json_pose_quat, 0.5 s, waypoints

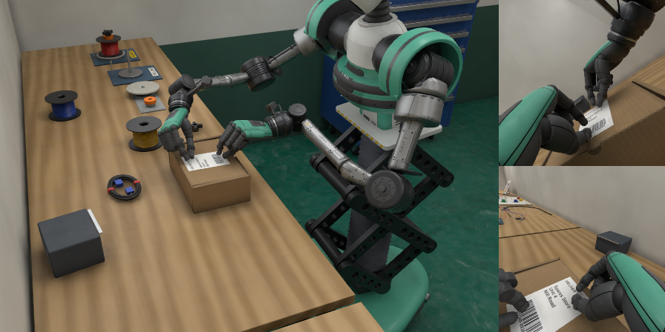R 585 -12 96, -17 59 -79, 76 59 27, 0, tips 16 37 124, 16 58 125, 6 43 74, -10 40 66, -21 39 59. L 492 10 96, 67 0 -74, -74 -2 -67, 0, tips 15 -39 124, 16 -58 125, 6 -43 74, -10 -40 66, -21 -39 59. Base. Camera 844 1129 768, -30 -80 -52, -93 36 0
{"right": {"position": [0.585, -0.012, 0.096], "rotation": [0.207, -0.380, -0.867, -0.248], "gripper": 0.000, "thumb": [0.016, 0.037, 0.124], "index": [0.016, 0.058, 0.125], "middle": [0.006, 0.043, 0.074], "ring": [-0.010, 0.040, 0.066], "little": [-0.021, 0.039, 0.059]}, "left": {"position": [0.492, 0.010, 0.096], "rotation": [0.251, -0.667, 0.653, -0.258], "gripper": 0.000, "thumb": [0.015, -0.039, 0.124], "index": [0.016, -0.058, 0.125], "middle": [0.006, -0.043, 0.074], "ring": [-0.010, -0.040, 0.066], "little": [-0.021, -0.039, 0.059]}, "base": [0.000, 0.000, 0.000]}

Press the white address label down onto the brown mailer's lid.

{"right": {"position": [0.588, -0.036, 0.137], "rotation": [0.208, -0.381, -0.868, -0.241], "gripper": 0.032, "thumb": [0.005, 0.008, 0.125], "index": [0.015, 0.069, 0.125]}, "left": {"position": [0.458, 0.010, 0.127], "rotation": [0.248, -0.668, 0.654, -0.254], "gripper": 0.042, "thumb": [0.015, -0.004, 0.124], "index": [0.015, -0.079, 0.125]}}
